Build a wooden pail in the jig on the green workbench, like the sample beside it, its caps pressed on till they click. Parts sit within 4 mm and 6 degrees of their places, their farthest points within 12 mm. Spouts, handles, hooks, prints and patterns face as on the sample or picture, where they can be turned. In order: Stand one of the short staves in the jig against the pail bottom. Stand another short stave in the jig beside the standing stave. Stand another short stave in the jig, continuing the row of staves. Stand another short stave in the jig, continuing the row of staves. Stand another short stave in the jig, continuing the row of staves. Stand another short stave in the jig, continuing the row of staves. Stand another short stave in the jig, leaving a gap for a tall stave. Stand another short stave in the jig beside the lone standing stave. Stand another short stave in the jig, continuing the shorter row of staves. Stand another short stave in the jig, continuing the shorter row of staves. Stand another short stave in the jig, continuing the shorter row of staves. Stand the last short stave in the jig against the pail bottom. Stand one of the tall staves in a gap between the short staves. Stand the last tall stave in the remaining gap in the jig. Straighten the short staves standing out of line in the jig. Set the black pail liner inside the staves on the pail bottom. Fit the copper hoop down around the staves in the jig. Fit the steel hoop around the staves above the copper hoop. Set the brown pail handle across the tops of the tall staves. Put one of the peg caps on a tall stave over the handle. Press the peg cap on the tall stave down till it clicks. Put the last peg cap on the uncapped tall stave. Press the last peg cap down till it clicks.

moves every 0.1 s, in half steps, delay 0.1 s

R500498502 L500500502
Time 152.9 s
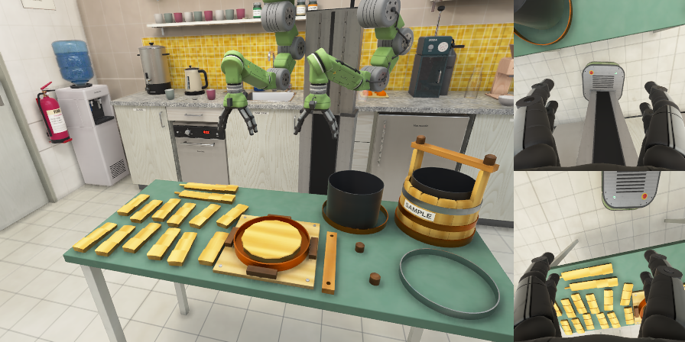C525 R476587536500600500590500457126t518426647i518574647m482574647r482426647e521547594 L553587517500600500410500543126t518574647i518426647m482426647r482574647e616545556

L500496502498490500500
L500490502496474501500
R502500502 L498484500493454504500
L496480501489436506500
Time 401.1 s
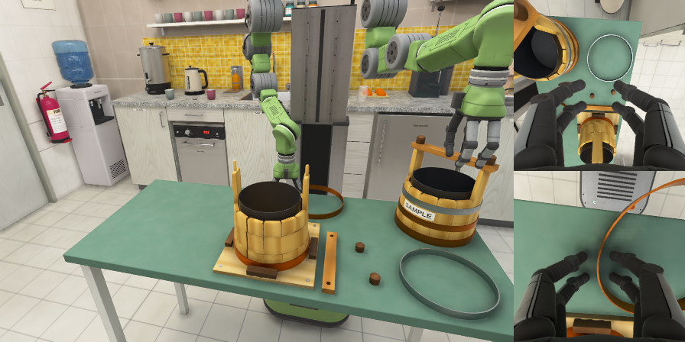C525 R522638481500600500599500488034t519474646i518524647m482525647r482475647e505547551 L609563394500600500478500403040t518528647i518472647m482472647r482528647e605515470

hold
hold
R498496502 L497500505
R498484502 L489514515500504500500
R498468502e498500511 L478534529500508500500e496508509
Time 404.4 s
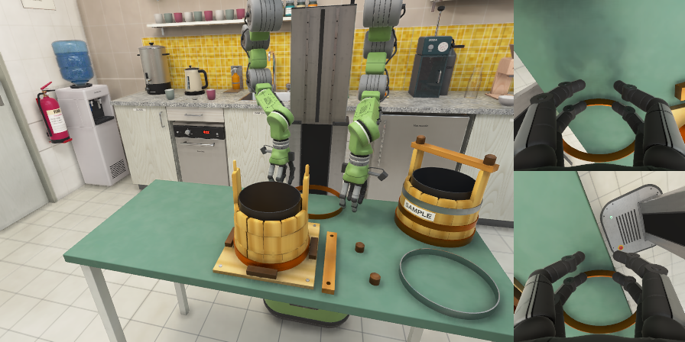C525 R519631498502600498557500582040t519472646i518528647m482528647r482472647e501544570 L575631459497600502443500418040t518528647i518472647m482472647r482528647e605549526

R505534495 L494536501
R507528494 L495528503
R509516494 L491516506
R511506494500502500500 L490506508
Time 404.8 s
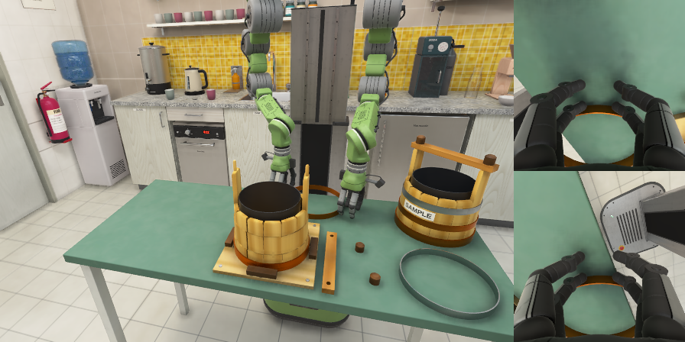C525 R521638497502600498557500582040t519472646i518528647m482528647r482472647e501549568 L574638459497600501442500418040t518528647i518472647m482472647r482528647e605550525

R509500494 L492500508
R507498494 L495500507
Rr500501500 L495498507
R507492494 L495494505
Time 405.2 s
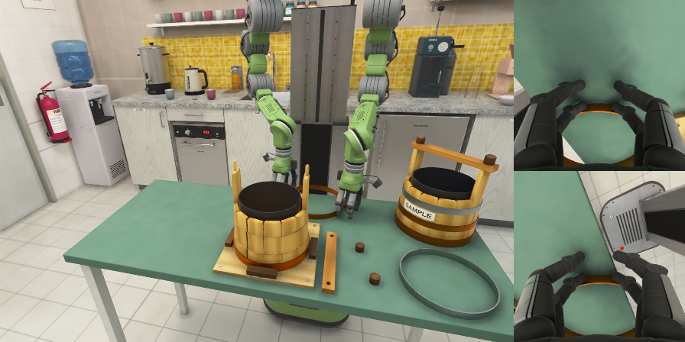C525 R521638496502600499558500582040t519472646i518528647m482528646r482471646e500549567 L573638460498600501442499418040t518528647i518472647m482472647r482529647e605551525

R505478495497500497500 L497480505502500502500r500499500
R505460493 L497462505503500503500
R505438493495500495500 L497442503505500505500
R506422489494500493500m500499500 L498426498506500507500r500499499
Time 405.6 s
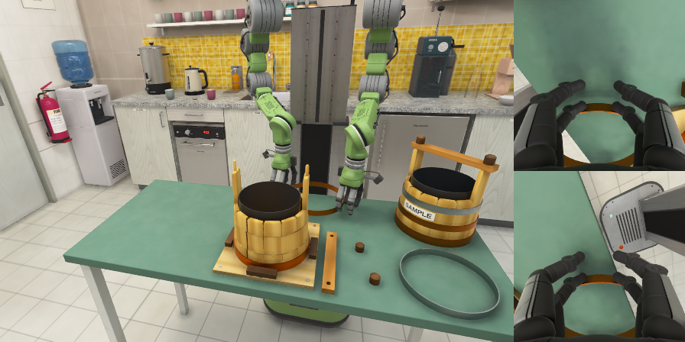C525 R521633496503600498557500582040t519472646i518528647m482529647r482472647e500548568 L573633460497600502442499418040t518528647i518472647m482472647r482529647e606549526

R507412468494498491500 L500416482506498507500
R508410445494496491500 L504412462506496507500r500499499
R509404420494494493500 L507406441506494507500
R510396406496492493500r500501500 L511400430506492507500
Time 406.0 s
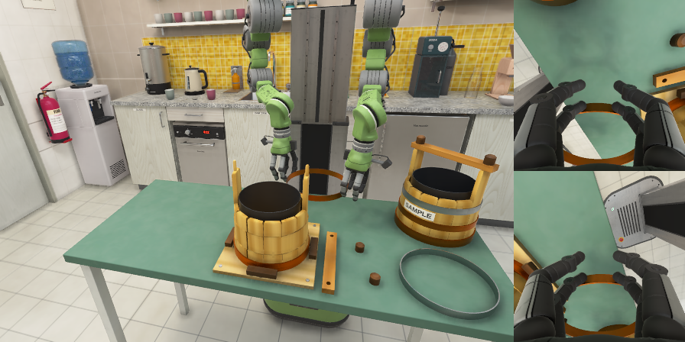C525 R522616490508600495556500583040t519472646i518528647m482529647r482472647e502544568 L574616454492600504444499417040t518528647i518472647m482472647r482528646e604545524

R513392399496490493500m500498500 L515396427506490507500r500499500
R515390400494490493500 L517394431506488507500
R515388402494488491500 L521392436506488507500
R516386404494488491500 L519392438504488507500r500498500
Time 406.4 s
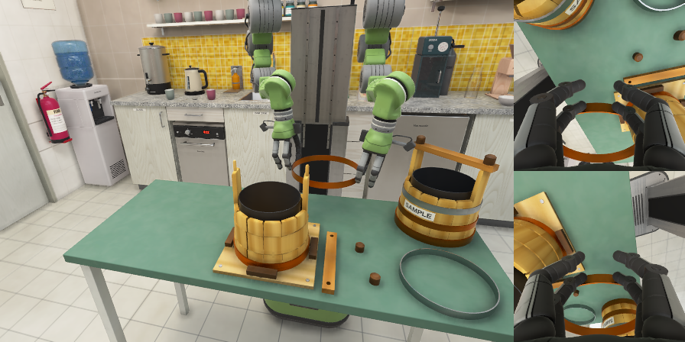C525 R523595470512599494550500587040t519472646i518528647m482529647r482472647e506542553 L578595438488599507451500413040t518528647i518472647m482472647r482528646e601539512

R517388402494488491500 L519392438504486507500
R518394398494486491500m500497499 L523396436504486509500
R525410382494482489500 L529414426505482511500
R530430368494478489500 L535436418505478511500
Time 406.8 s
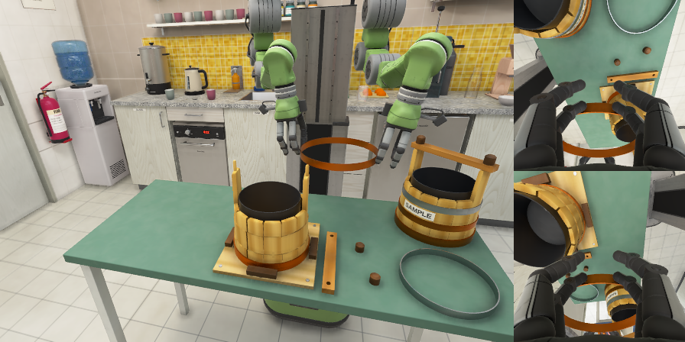C525 R526574450518598493540499592040t519472646i518528647m482529647r482472647e508534531 L584573424482598507460499408040t518528647i518472647m482472647r482529647e601529497

R534458359495476487500 L541462417505476513500
R537478363495476487500 L540484423503476514500r500497500
R533490390494480489500m500496499 L530496442502480510500
R527490426494486491500 L517496464502486508500
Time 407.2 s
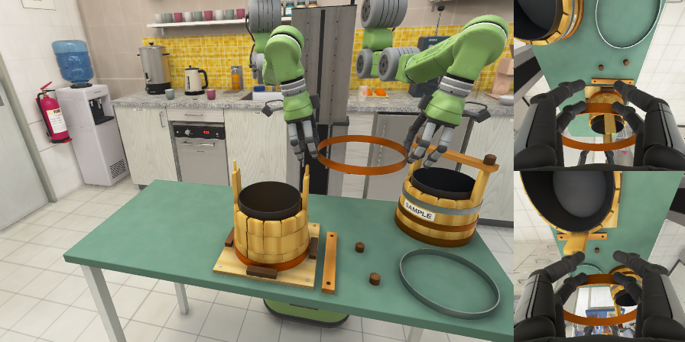C525 R531568421525597496523498597040t519472646i518528647m482529647r482472647e510526503 L593568406474596507477500403040t518528647i518472647m482472647r482529647e605524480

R517492467494494493500 L504494489
R511490494 L493492506498498502500
Lr500496499
R507494503m500495499 L489494506498502502500
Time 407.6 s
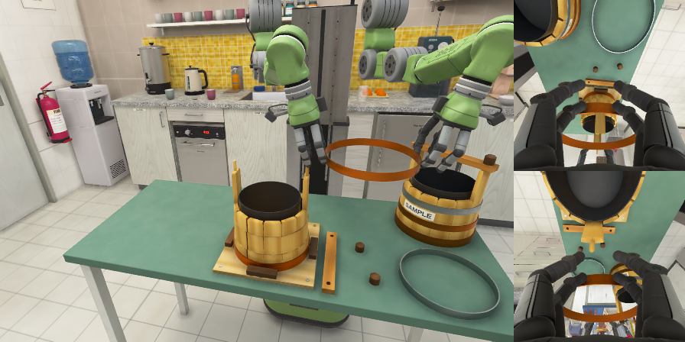C525 R533568415528596496519499598040t519472646i518528647m482529647r482472647e510523494 L596567403472596505482500402040t518528647i518472647m482472647r482529647e607523475

hold
hold
Lr500495499
R508498500 L491500506
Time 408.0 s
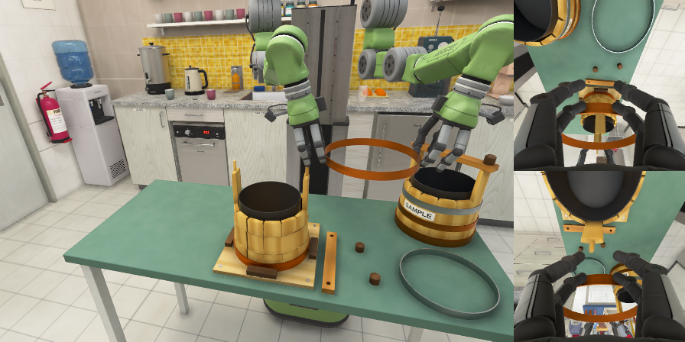C525 R533568414528596495519499598040t519472646i518528647m482529647r482472647e510524493 L596567402472596505482500402040t518528647i518472647m482472647r482529647e607523475

hold
Rm500494499
hold
hold
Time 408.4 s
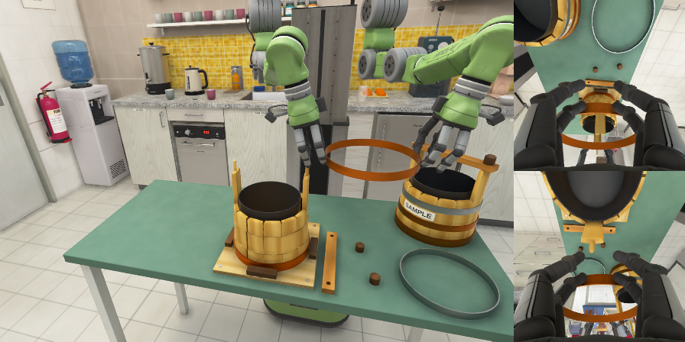C525 R533568415528596495518500598040t519472646i518528647m482529647r482472647e510524494 L596568403472596505482500402040t518528647i518472647m482472647r482529647e607524475

Rr500501499 L489498505r500494498
Lm500501500 B500499497
B500496485
Rr500501500 B501492468
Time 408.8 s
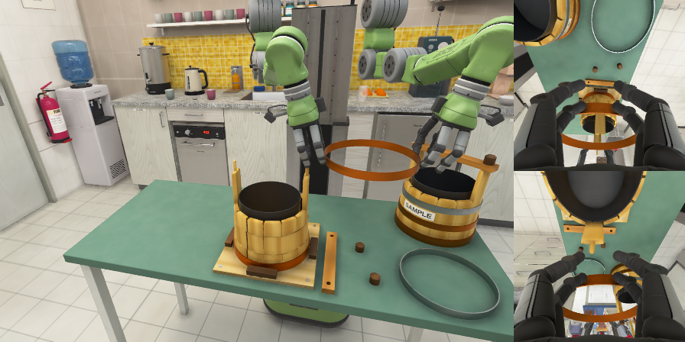C525 R532568415528596495519500598040t519472646i518528647m482529647r482472646e510524494 L595568402472596505481500402040t518528647i518472647m482471647r482529646e606524475

Rm500493499 Lr500494499 B502488451
R498494502 B502485439
B502483433
Lr500493499 B502483433
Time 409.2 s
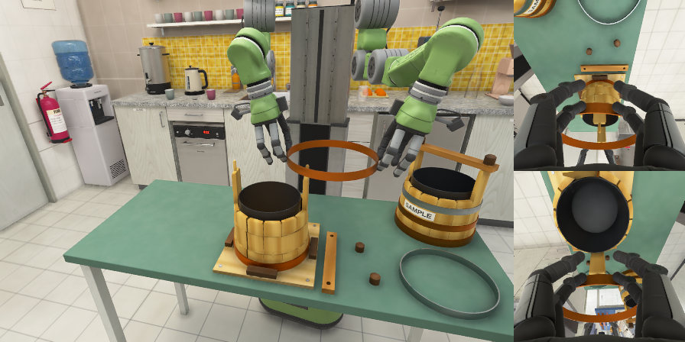C525 R507568421527596491533500594040t519472646i518528647m482528647r482471646e499524501 L567568399473596510467500406040t518528647i518472647m482472647r482529646e592524470

B502485438
Rr500502500 Lm500502500 B501488450
B501492465
B500496483
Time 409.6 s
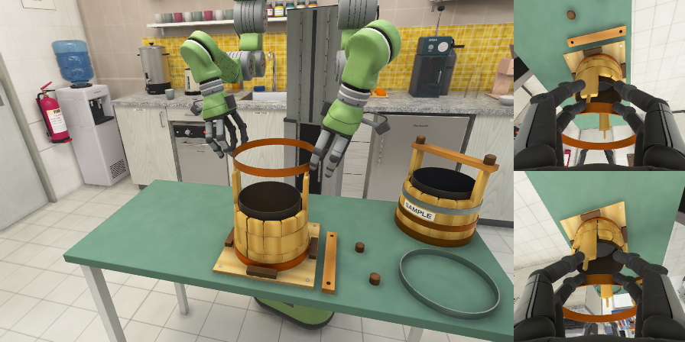C525 R479568433525596487549499587040t519472646i518528647m482528647r482471646e484524514 L535568402476596514452500412040t518528647i518472647m482472647r482529647e570524467

Lr500492499
hold
hold
hold
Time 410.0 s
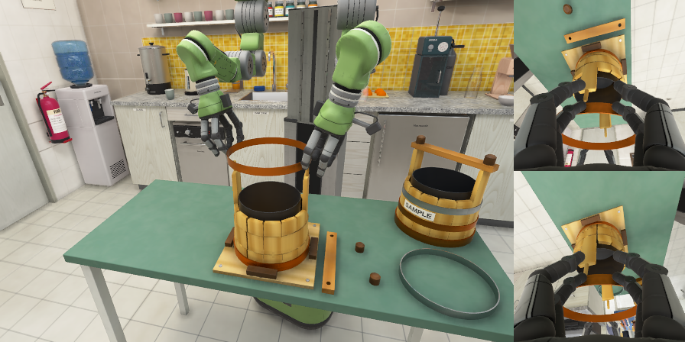C525 R478568434525596486550500587040t519472646i518528647m482528647r482472647e482524516 L533568402475596514450500413040t518528647i518472647m482471647r482529647e567524467

hold
Rr500503500
Lr500492498
Lm500503499
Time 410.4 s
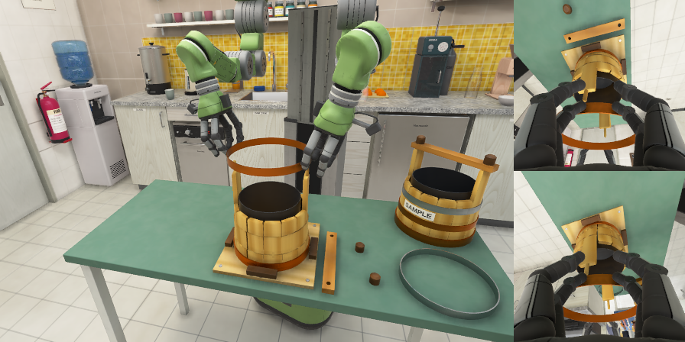C525 R477568434525596486550499587040t519472646i518528647m482528647r482472647e482524516 L532568402475596514450500413040t518528647i518472647m482471647r482528647e567524467

hold
hold
Rm500493498
Lr500492498
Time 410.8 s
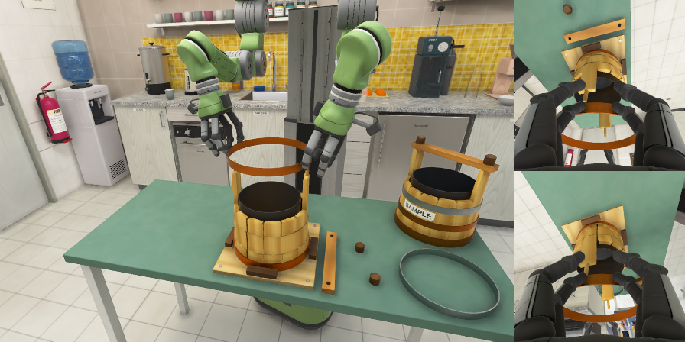C525 R478568434525596486550500587040t519472646i518528647m482529647r482472647e482524516 L533568402475596514450500413040t518528647i518472647m482471647r482528647e567524467

Rm500492498
R508502500 L492504510m500504500
R510520500 L494522510
R510540500 L496544511
